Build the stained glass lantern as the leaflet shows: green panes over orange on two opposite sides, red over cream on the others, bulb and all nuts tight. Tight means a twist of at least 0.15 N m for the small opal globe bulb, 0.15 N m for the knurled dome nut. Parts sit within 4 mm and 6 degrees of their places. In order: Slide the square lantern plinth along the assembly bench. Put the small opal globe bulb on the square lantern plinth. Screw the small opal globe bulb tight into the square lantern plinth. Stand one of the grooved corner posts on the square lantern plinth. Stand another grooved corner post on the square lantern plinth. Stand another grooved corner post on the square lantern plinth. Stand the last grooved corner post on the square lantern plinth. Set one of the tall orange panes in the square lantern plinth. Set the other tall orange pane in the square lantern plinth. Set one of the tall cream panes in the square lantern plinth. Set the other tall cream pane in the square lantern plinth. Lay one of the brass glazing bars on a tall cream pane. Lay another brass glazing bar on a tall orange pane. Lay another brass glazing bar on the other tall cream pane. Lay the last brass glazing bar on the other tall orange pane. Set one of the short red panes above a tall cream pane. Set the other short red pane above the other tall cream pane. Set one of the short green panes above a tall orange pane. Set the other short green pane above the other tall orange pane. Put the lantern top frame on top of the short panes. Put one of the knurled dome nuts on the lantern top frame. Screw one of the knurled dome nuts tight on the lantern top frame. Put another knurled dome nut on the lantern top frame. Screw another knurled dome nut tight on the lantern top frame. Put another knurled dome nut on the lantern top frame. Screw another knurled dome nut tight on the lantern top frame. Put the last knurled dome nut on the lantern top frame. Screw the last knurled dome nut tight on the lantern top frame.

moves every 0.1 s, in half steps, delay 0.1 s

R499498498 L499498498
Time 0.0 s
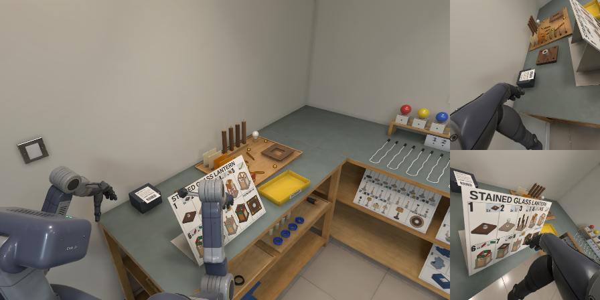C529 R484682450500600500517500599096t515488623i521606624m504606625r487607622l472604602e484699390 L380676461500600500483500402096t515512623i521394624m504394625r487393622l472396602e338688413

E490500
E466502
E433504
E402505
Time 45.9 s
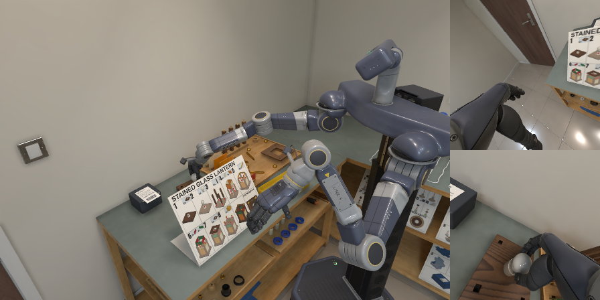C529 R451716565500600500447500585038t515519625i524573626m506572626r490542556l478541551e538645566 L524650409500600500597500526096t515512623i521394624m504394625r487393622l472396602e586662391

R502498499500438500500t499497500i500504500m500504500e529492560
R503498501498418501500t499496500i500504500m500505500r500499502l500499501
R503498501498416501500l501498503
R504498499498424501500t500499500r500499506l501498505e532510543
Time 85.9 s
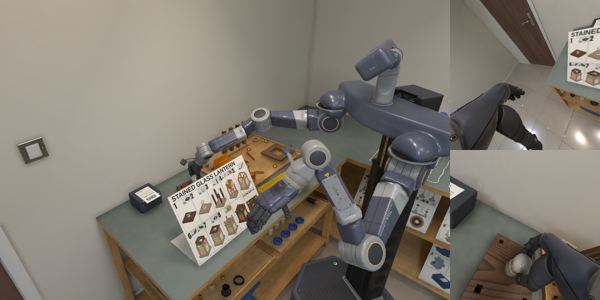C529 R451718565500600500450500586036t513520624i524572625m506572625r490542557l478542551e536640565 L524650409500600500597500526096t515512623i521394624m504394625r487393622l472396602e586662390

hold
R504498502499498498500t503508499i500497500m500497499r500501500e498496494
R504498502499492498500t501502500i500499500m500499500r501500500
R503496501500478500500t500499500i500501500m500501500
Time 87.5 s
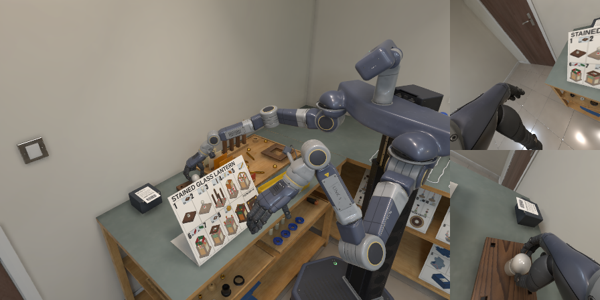C529 R451718565500600500403500478040t515519625i524574625m506574625r490540566l478539559e550646587 L524650410500600500597500526096t515512623i521394624m504394625r487393622l472396602e586662391

R503498498500504500500t500503499i500499499m500499499
R503498498500516500500t501508499i499497500m500498499r500500497l501501498
R504498499500528500500t501512498i499496499m500497499
R503498501500542500500m500496499r500500497l501501497
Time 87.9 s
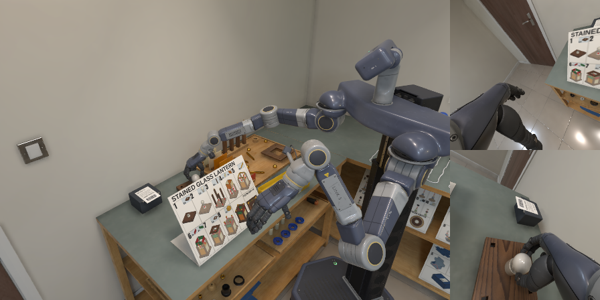C529 R451718565500600500401500484038t514520624i524573625m506573625r490541564l479539558e550646587 L524650410500600500597500526096t515512623i521394624m504394625r487393622l472396602e586662391

R502498499500554500500t502511498i499493499m500494499r500500497e479456483
R502498499500556500500r500500497l500500498
R502498499500556500500t504511499r500500497l500500498
R502498496500556500500r500500497l500500498
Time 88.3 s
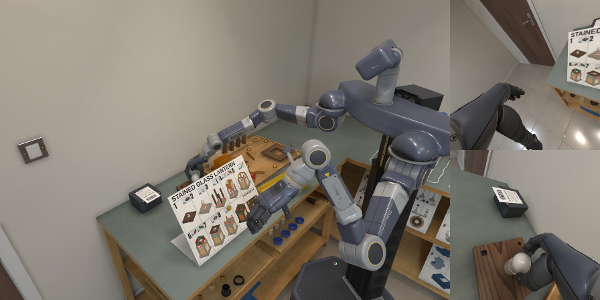C529 R451718565500600500402500522035t512522624i524572625m506571625r490540561l479540555e547638585 L524650410500600500597500526096t515512623i521394624m504394625r487393622l472396602e586662391

R502496496500556500500t507511498l500501498
R501498497500560500500r500501497l500501498
R499498496500566500500t509509498i499495499m500498499l500501498e466504436
R500498493500562500500t509509499l500501498
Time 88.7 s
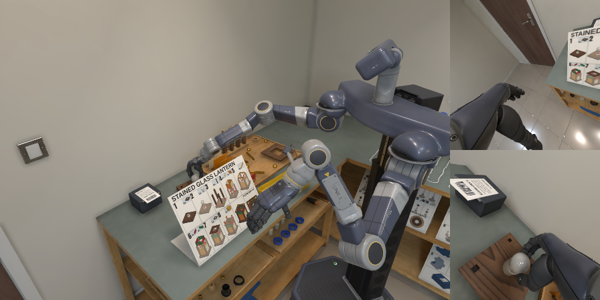C529 R451718566500600500418500557034t511521624i524572625m506568624r490541558l479541553e542637577 L525650410500600500597500526096t515512623i521394624m504394625r487393622l472396602e586662391

R498496490500552500500t510508499i499497499r499501499
R497498492500536500500t511509499
R497498492498520501500t511510499r500501499
R499498496498510501500t509512498i500495499m500499500r500501499
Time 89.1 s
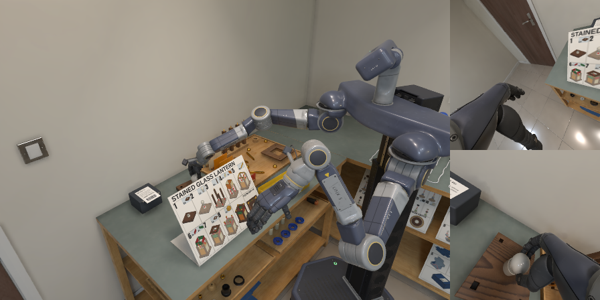C529 R451718565500600501446500584035t513520624i523572625m506569624r490542556l478542551e537639566 L524650409500600500597500526096t515512623i521394624m504394625r487393622l472396602e586662391

R501498497t508513498
Rt509513498
Ri499495499m500498499
Rt507510498i499496499
R498498497498498501500t502504500i500498500m500499500
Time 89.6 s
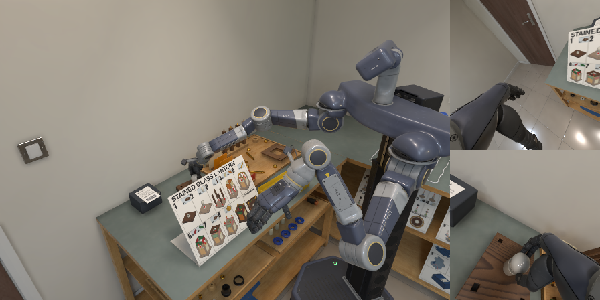C529 R451718565500600500448500585035t513520624i524572625m506569624r490543556l478542551e536639565 L525650409500600500597500526096t515512623i521394624m504394625r487393622l472396602e586662390

R497498495498492501500t500499500i500501500m500501500
R498498494499478498500t500498500i500502500m500502500
R499498496499464498500t501497500i500504500m500503500
R502498499498450501500t501496500i500505500m500504500e520484547
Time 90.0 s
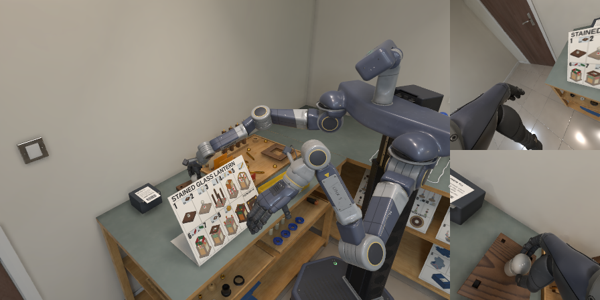C529 R450718565501600500438500578039t512518624i524573625m506571624r490543556l478542551e537638567 L524650409500600500597500526096t515512623i521394624m504394625r487393622l472396602e586662390

R504498499498438501500i500503500
R506498501500438500500t500499500m500504500r500500501l500500501
R504498499500442500500t501500500r500500503l501498503
R503500498498448501500i500501500m500502501r500499504l501497504
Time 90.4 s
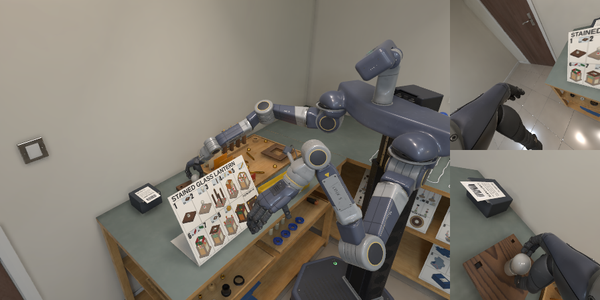C529 R450718565500600501413500549046t513515624i524577625m506575624r490543556l478542551e542636578 L525650409500600500597500526096t515512623i521394624m504394625r487393622l472396602e586662390

R502500499498452501500t502505500i500497500m500498501r500498509l501498508e519512524
R502498499500464500500t501506500i500496500m500496501
R503496501500478500500i500496500m500495500l500500504
Rt500505500i500496500m500496500
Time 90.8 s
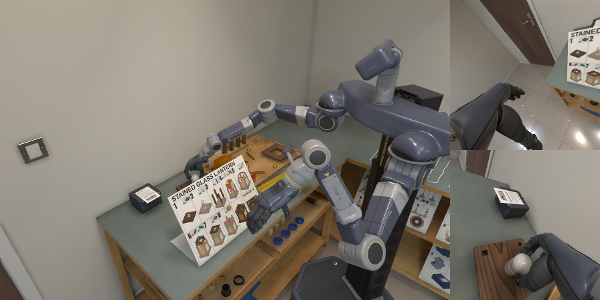C529 R450718564500600500401500514040t515519624i524574625m506574625r490540565l479539559e546638584 L524650410500600500597500526096t515512623i521394624m504394625r487393622l472396602e586662391

R503498501500504500500t500502500i500499500m500499500
R503498501500516500500t501506499i500497500m500497499r500500498l500500498
R503498501500526500500t501511498i499495499m500496498r500500497l501500497
R502498499500536500500
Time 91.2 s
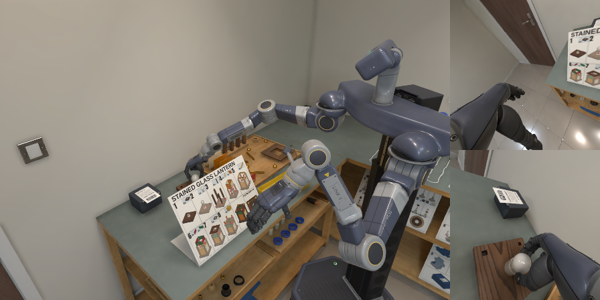C529 R451718565501600500402501520037t515520624i524574625m506572625r490540565l478539559e546638584 L524650409500600500597500526096t515512623i521394624m504394625r487393622l472396602e586662391

R502498496500544500500t501512498i499493499m500495499r500500497l501501497
R502498499501546502500t503511498r500500497e475490464
R502498499501544502500t505511498l501500498
R502498496500534500500t508511498r500500497l500500498
